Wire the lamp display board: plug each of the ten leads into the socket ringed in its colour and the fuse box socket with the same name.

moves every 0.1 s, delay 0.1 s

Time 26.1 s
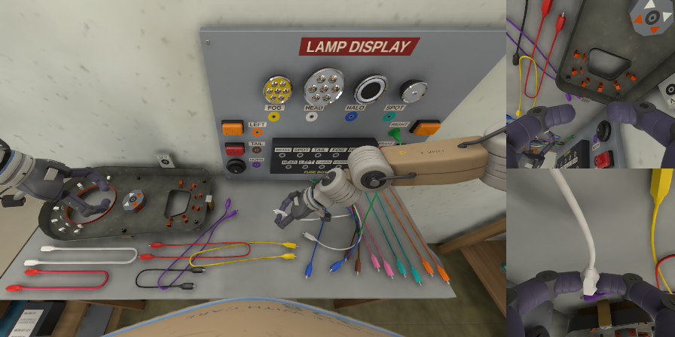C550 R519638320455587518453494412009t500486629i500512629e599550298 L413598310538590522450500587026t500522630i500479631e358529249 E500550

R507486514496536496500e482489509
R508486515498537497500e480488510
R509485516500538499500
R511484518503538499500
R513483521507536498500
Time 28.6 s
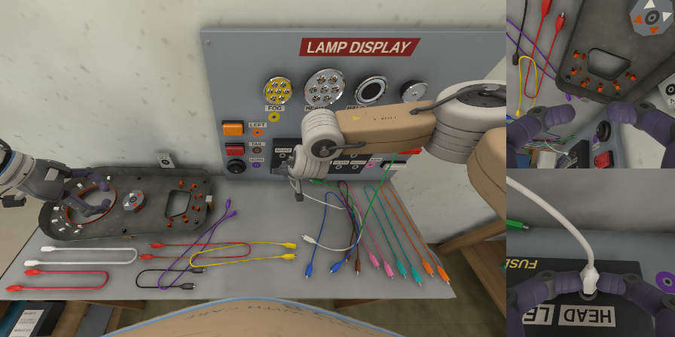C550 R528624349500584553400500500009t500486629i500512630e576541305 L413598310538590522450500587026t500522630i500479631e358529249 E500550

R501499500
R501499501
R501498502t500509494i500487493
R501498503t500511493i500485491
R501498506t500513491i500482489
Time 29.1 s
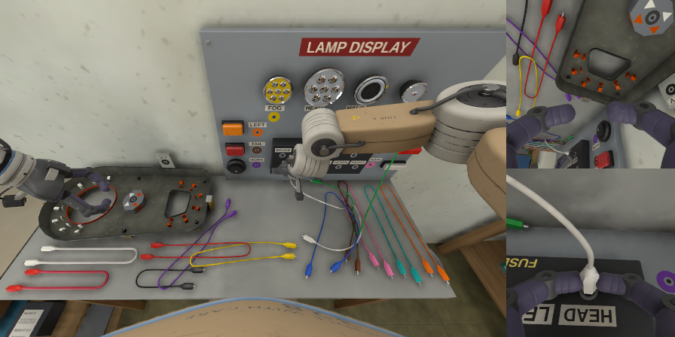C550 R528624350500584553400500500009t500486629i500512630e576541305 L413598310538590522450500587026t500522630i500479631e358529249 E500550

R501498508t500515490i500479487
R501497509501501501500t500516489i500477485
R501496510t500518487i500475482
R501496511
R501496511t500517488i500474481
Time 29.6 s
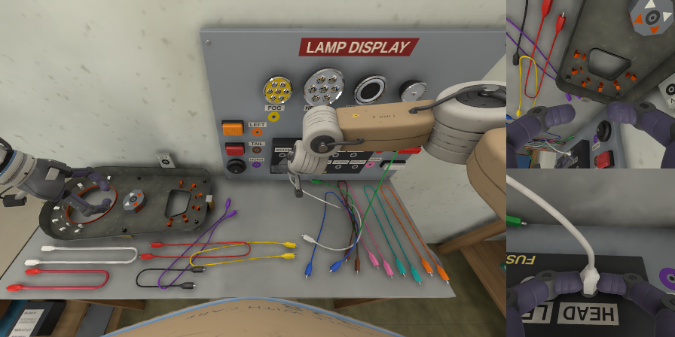C550 R528625352500585553400500500009t500486629i500512629e576541306 L413598311538590522450500587026t500522630i500479631e358529250 E500550

hold
hold
hold
R501497505
R501498501
R501499498500500501500
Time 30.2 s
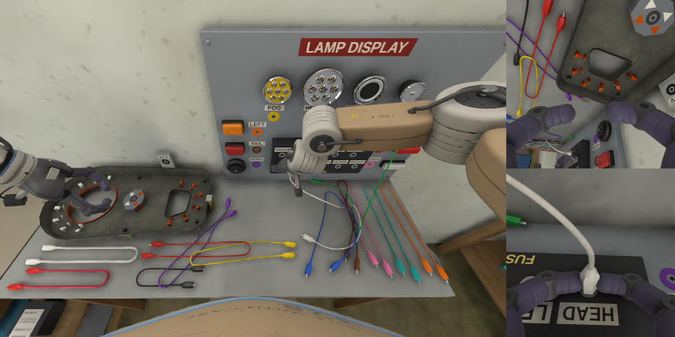C550 R528625353500584554400500500009t500486629i500512629e576542306 L413598311538590522450500587026t500522630i500479631e358529251 E500550

R501499496
hold
hold
R501499498t500512492i500481488
Rt500504498i500493497
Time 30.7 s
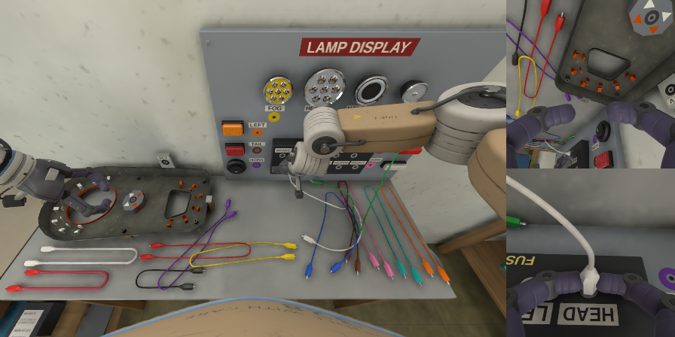C550 R528625351499584554400499500009t500486629i500512629e577542305 L413598310538590522450500587026t500522630i500479631e358529249 E500550

R501499499t500499500i500501500
Rt500497500i500503500
Rt500496500i500504500
R501499498
R501493495
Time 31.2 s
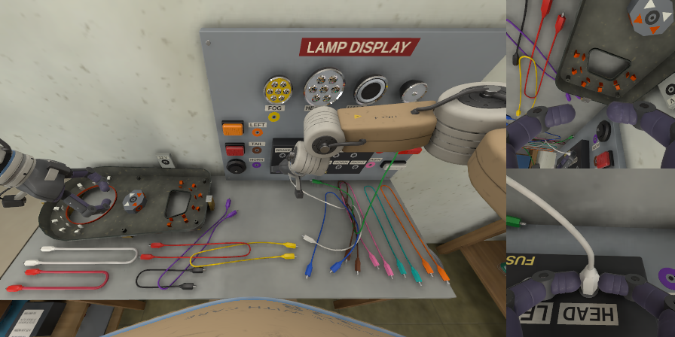C550 R528625351499585553400499500015t500483629i500514629e577542305 L413598310538590522450500587026t500522630i500479631e358529249 E500550

R502487491i500502500
R505484482499500501500i500502501
R510486472498499502500t500495501i500507501e513487498
R519493459496497503500t500487502i500514501e523482497
R529503449493496504500e536490491
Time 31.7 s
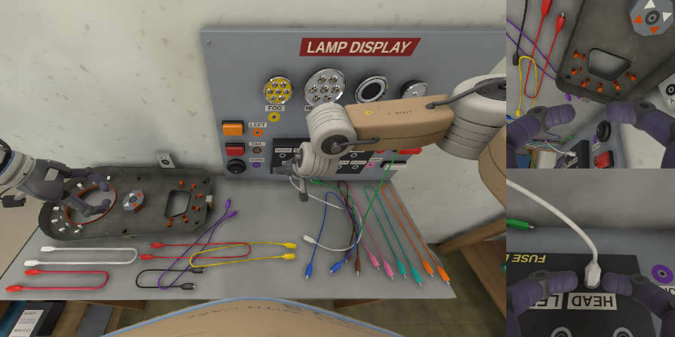C550 R530620344497585552400497499022t500480630i500518630e580538305 L413598310538590522450500587026t500522630i500479631e358529249 E500550

R539514447493496504500i500509500e549506487
R543523454494496504500t500497500
R544530476499496502500
R541532498504498500500t500500499
R533528518508500498500
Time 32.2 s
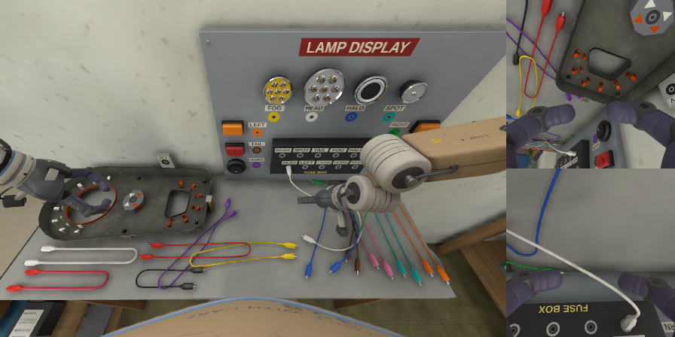C550 R547628323489588545401491493047t500468631i500531631e604542296 L413598310538590522450500587026t500522630i500479631e358529249 E500550

R523521530510501498500
R516516537511501497500
R511513539510501497500
R506512538509501498500
R504513537508501498500
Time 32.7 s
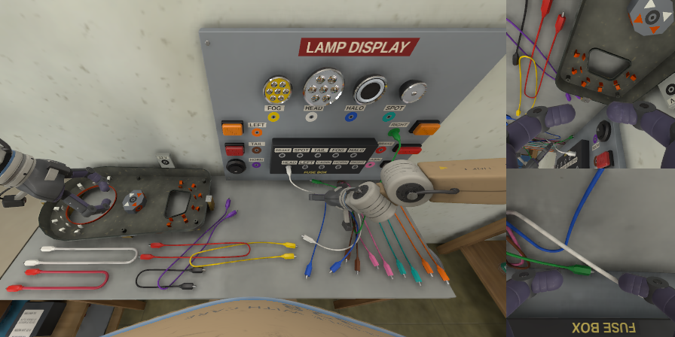C550 R559639338493581558400497493047t500468630i500532631e613553288 L413598310538590522450500587026t500522630i500479631e357529249 E500550

R502512530506501499500
R500510522504500500500
R500505512
R500501504501500500500i500499500
hold
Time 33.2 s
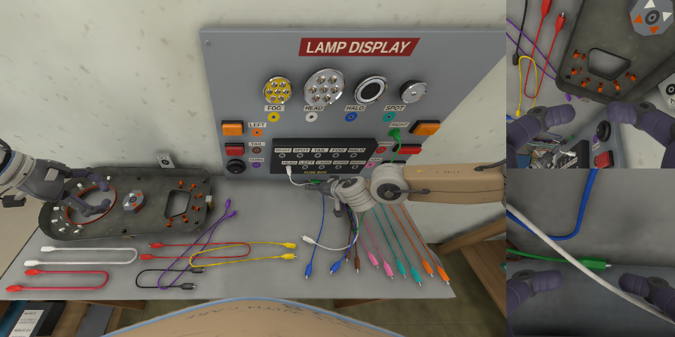C550 R560645352496576565400499494047t500468630i500532631e609557290 L413598310538590522450500587026t500522630i500479631e358529249 E500550

hold
hold
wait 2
R500499498
hold
hold
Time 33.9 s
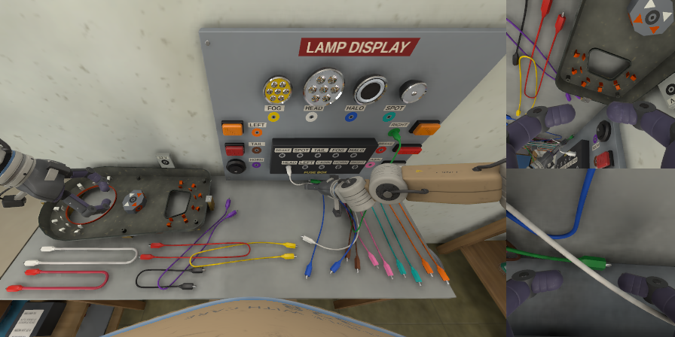C550 R560645352496576565400500494047t500468630i500531631e609558290 L413598310538590522450500587026t500522630i500479631e358529249 E500550

hold
R500491497e500492503
R499482494e502489502
R498474493
R498472492
R498472494i500501500
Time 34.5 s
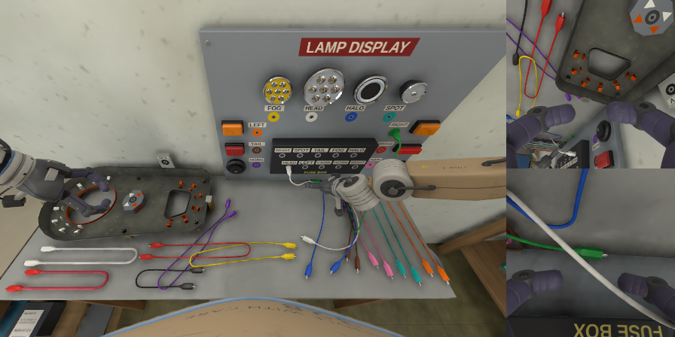C550 R559640350496576565400499494046t500468630i500531631e610554290 L413598310538590522450500587026t500522630i500479631e358529249 E500550

R499477495
R500486498
hold
hold
hold
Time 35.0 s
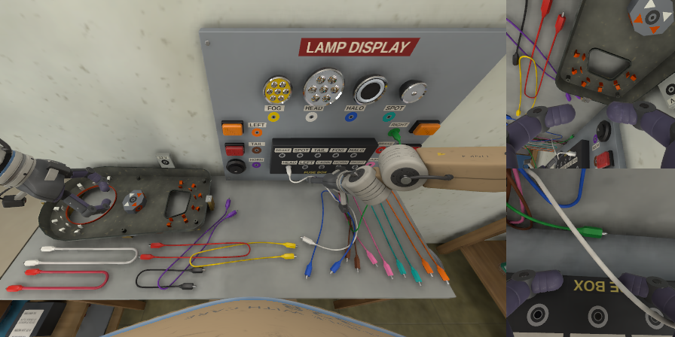C550 R559631349496576565400499494047t500468630i500531631e612550290 L413598310538590522450500587026t500522630i500479631e358529249 E500550

hold
hold
hold
R498502487
R496505474
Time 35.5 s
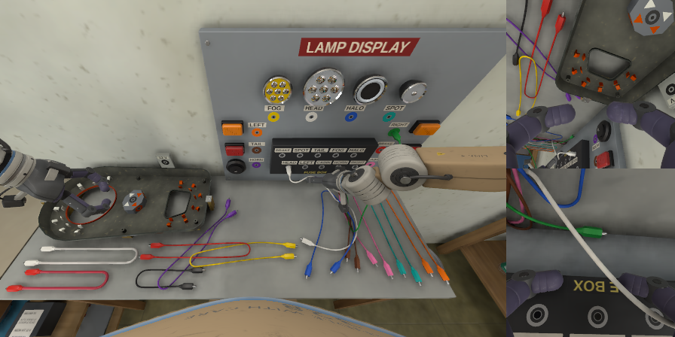C550 R559631349496576565400499494047t500468630i500531631e612550290 L413598310538590522450500587026t500522630i500479631e357529249 E500550

R495508461e501508497
R496508456500500499500e500509498
R498506455499500499500e500510498
R502502458498500500500e504508496
R511495469498500502500
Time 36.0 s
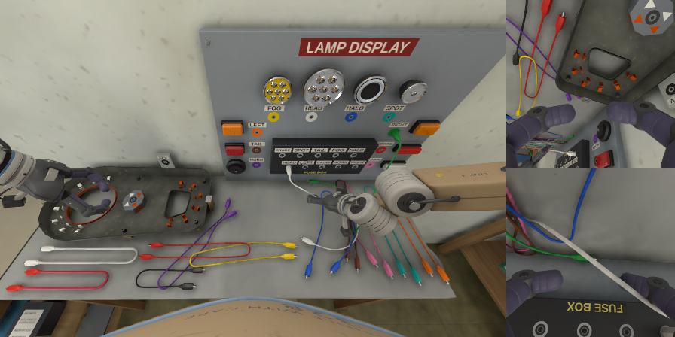C550 R556635331496576565400500494047t500468630i500532631e612554289 L413598310538590522450500587026t500522630i500479631e358529249 E500550

R520489483498501503500t500505500i500494500
R526486502499501505500t500501500i500497499
R525488518499501506500t500509497i500485495
R520491534501501508500t500506500i500495500
R513497543502501509500i500496501
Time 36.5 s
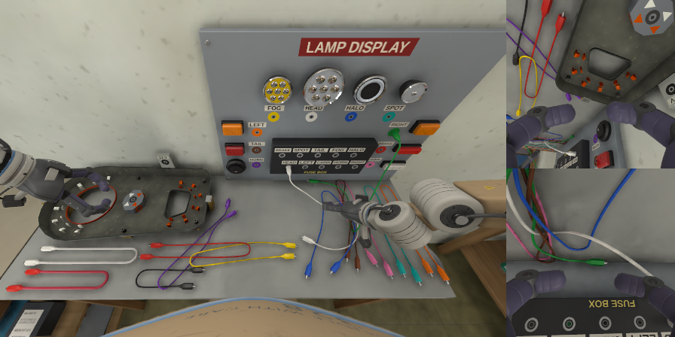C550 R565631326492578563400494495037t500472630i500526629e624550278 L413598310538590522450500587026t500522630i500479631e357529250 E500550

R509503546502501509500i500499502
R506509543501501509500t500501500
R503518539501501508500t500502498i500494498e488510512
R501526533501500507500t500509495i500484492e484514515
R500528526501500505500t500502499i500496499
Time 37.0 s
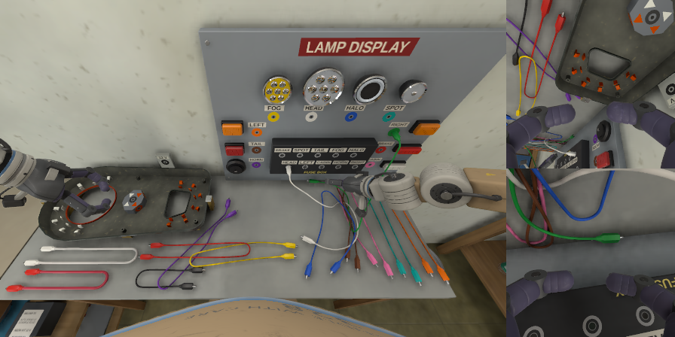C550 R569634348482575564402479497026t500478630i500520630e625552277 L413598310538590522450500587026t500522630i500479631e357529249 E500550

R499524519500500504500t500498502i500506503
R499514510
hold
hold
hold
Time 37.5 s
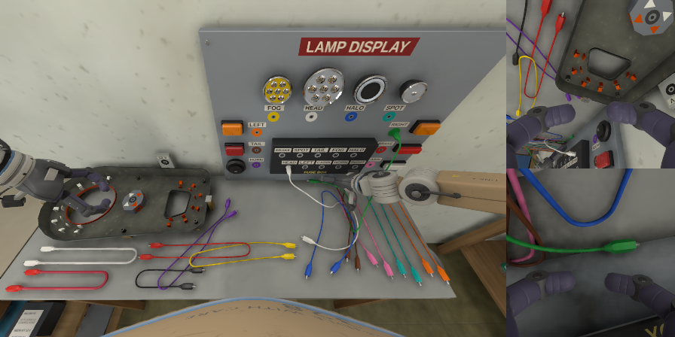C550 R569644356478573564404474497025t500479630i500520630e619557281 L413598310538590522450500587026t500522630i500479631e357529249 E500550

R495504506501501500500
R491509512501502500500
R490512512500503500500
R494512507
R497511501
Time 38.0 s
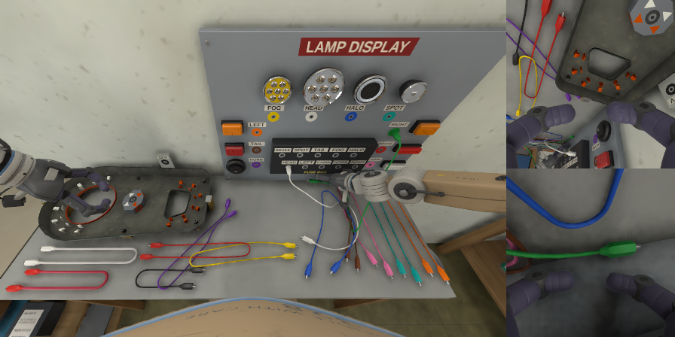C550 R566647360479573565404474499026t500478630i500521630e614560284 L413598310538590522450500587026t500522630i500479631e357529249 E500550

R498509497501498500500
R498505493501494499500
R497503488500489497500
R496500485500485496500
R495500483501483494500
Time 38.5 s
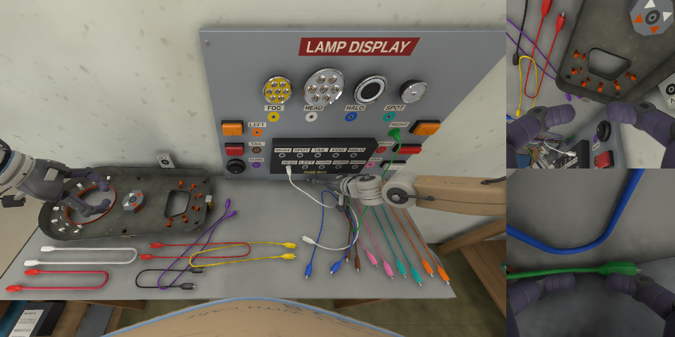C550 R564652359476573564403476492026t500478630i500521630e613563285 L413598310538590522450500587026t500522630i500479631e357529249 E500550

R492501484503484491500
R490502487504486487500e494496507
R487503490504489487500e489497510
R486502492504492489500
R485501495502495493500
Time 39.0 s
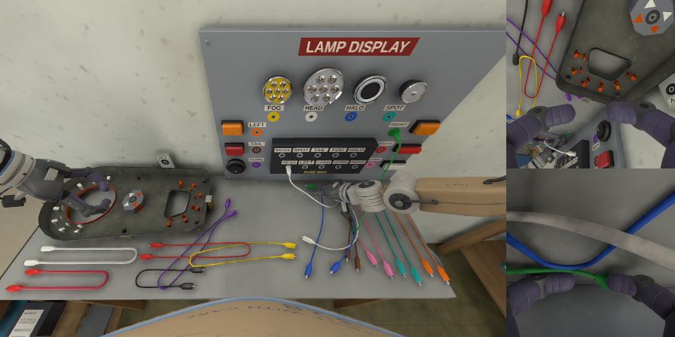C550 R560653352473575560406493467026t500478630i500521630e612561286 L413598310538590522450500587026t500522630i500479631e357529249 E500550

R487500498
R491500499
hold
hold
hold
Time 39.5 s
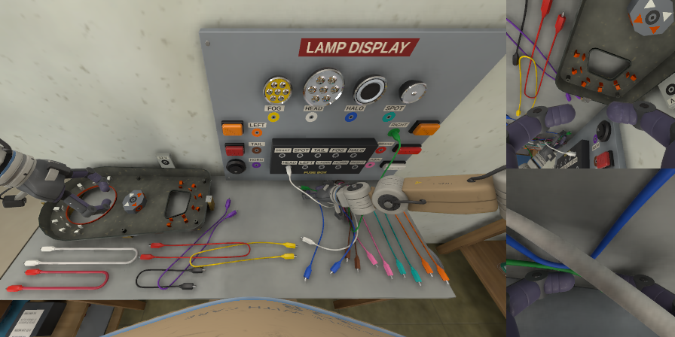C550 R554654351476576561407500463026t500478630i500521630e609562288 L413598310538590522450500587026t500522630i500479631e358529249 E500550

R499500499500493500500t500501501
R497500499500486500500
R496500500500481501500
R495500500500480501500
R492500500500482501500i500501501
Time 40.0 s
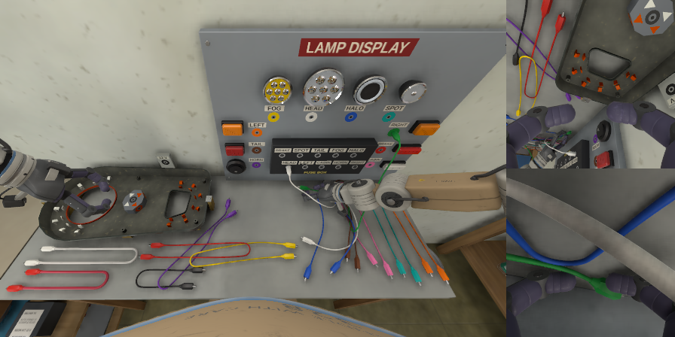C550 R553654351464576555416500445025t500479630i500521630e610560288 L413598310538590522450500587026t500522630i500479631e358529249 E500550

R490500500500485500500t500499501
R489500501500488500500
R489501501500492500500e493505503
R493501500500496501500t500498501
hold
